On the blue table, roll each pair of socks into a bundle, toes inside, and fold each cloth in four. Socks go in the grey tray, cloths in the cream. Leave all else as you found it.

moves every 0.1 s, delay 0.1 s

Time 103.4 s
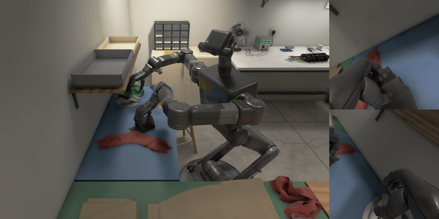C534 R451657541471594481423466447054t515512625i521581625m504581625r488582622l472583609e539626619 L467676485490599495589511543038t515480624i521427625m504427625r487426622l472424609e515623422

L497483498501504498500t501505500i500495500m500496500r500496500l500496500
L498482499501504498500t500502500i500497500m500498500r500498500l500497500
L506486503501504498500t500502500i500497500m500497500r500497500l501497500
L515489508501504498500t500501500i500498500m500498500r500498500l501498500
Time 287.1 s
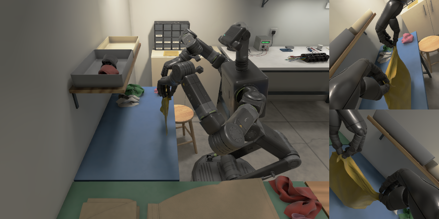C534 R504623507477597493407476471000t515542623i521557625m504555624r488552621l472554609e538587598 L504624467492599513550515415000t515458623i521445625m504447624r488450622l472449609e554623386

hold
hold
hold
hold
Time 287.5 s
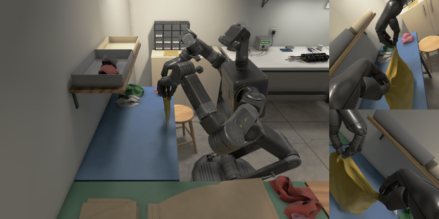C534 R504623507477597493407476471000t515542623i521557625m504555624r488552621l472554609e538587598 L504624467493599513550515415000t515458623i521445625m504447624r488450622l472449609e554623386

hold
hold
hold
hold
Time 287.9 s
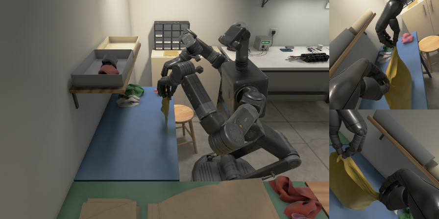C534 R504623507477597493407476471000t515542623i521557625m504555624r488552621l472554609e538587598 L504624467493599513550515415000t515458623i521445625m504447624r488450622l472449609e554623386

hold
hold
hold
hold
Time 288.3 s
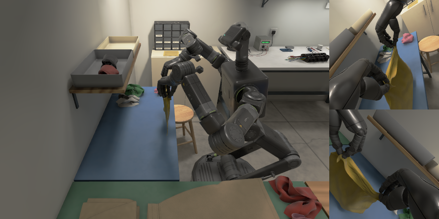C534 R504623507477597493407476471000t515542623i521557625m504555624r488552621l472554609e538587598 L504624467493599513550515415000t515458623i521445625m504447624r488450622l472449609e554623386

hold
hold
hold
hold
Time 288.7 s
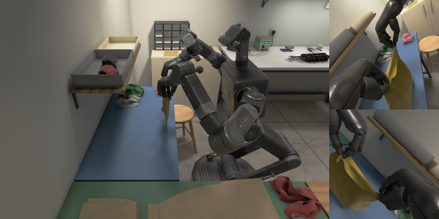C534 R504623507477597493407476471000t515542623i521557625m504555624r488552621l472554609e538587598 L504624467493599513550515415000t515458623i521445625m504447624r488450622l472449609e554623386

hold
hold
hold
hold
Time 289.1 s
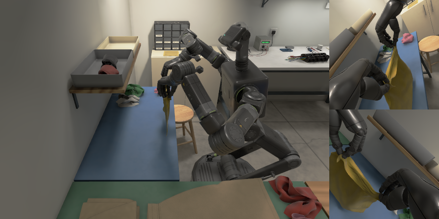C534 R504623507477597493407476471000t515542623i521557625m504555624r488552621l472554609e538587598 L504624467493599513550515415000t515458623i521445625m504447624r488450622l472449609e554623386

hold
hold
hold
hold
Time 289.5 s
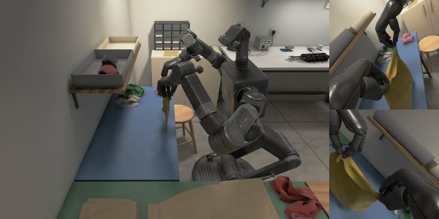C534 R504623507477597493407476471000t515542623i521557625m504555624r488552621l472554609e538587598 L504624467493599513550515415000t515458623i521445625m504447624r488450622l472449609e554623386

hold
hold
hold
hold
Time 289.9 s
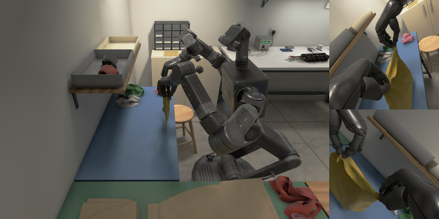C534 R504623507477597493407476471000t515542623i521557625m504555624r488552621l472554609e538587598 L504624467493599513550515415000t515458623i521445625m504447624r488450622l472449609e554623386

hold
hold
R500508501 L500508500
R498517501 L498517500
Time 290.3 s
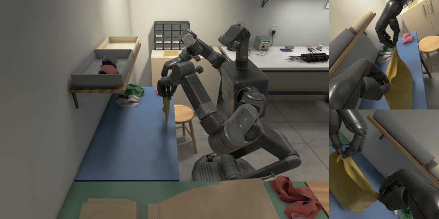C534 R504623507477597493407476471000t515542623i521557625m504555624r488552621l472554609e538587598 L504624467493599513550515415000t515458623i521445625m504447624r488450622l472449609e554623386

R497522501e495509501 L497521500
R496521501e495509500 L496520501
R492517501e495509500 L492517502
R487514501500500499500e495509500 L487514501
